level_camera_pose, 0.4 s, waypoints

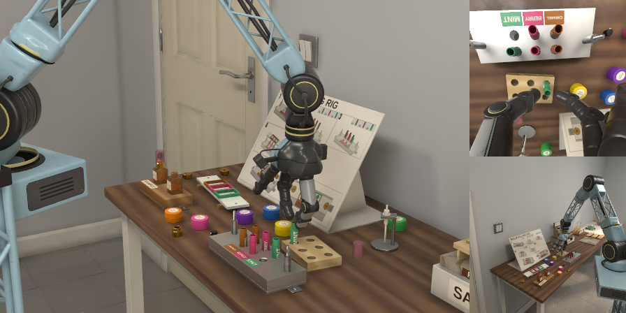R 126 567 1413, -2 100 7, -40 -7 91, 26, tips 0 -26 176, 30 124 157, 0 23 178, -30 122 159. Base. Camera 1452, 0 30 96, 100 0 0
R532642603498600507460493591026t500500500i500500500m500500500r500500500 B500500500

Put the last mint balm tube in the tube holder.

R532646603498600507460493591019t500505500m500496500r500503497
